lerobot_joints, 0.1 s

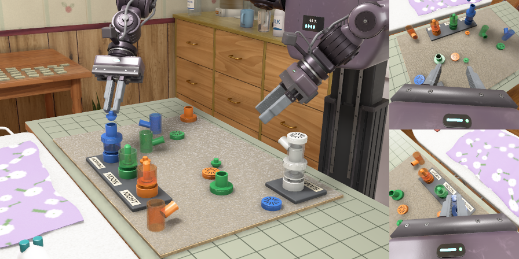R joints 112 55 -123 93 -34 6 -79, 655 -241 1017, 55 34 -77, 52 -85 0, 10. L joints 117 53 -124 131 -29 -15 -69, 469 46 1025, 47 -53 -70, -75 -66 0, 58. Torso joints 745. Base. Camera 1348 631 1371, -70 -62 -35, -67 74 1
{"right_j1.pos": 111.7, "right_j2.pos": 55.0, "right_j3.pos": -122.8, "right_j4.pos": 92.5, "right_j5.pos": -34.4, "right_j6.pos": 6.2, "right_j7.pos": -79.5, "right_grip.pos": 9, "left_j1.pos": 116.6, "left_j2.pos": 53.2, "left_j3.pos": -124.3, "left_j4.pos": 130.9, "left_j5.pos": -28.7, "left_j6.pos": -14.9, "left_j7.pos": -69.1, "left_grip.pos": 52, "t1.pos": 745.5, "forward.pos": 0.0, "left.pos": 0.0, "turn_left.pos": 0.0}

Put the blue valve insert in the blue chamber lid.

{"right_j1.pos": 111.2, "right_j2.pos": 55.7, "right_j3.pos": -122.8, "right_j4.pos": 92.1, "right_j5.pos": -34.3, "right_j6.pos": 6.5, "right_j7.pos": -80.6, "right_grip.pos": 7, "left_j1.pos": 116.6, "left_j2.pos": 53.2, "left_j3.pos": -124.3, "left_j4.pos": 130.9, "left_j5.pos": -28.6, "left_j6.pos": -15.0, "left_j7.pos": -69.2, "left_grip.pos": 52, "t1.pos": 745.9, "forward.pos": -0.1, "left.pos": 0.1, "turn_left.pos": 0.0}
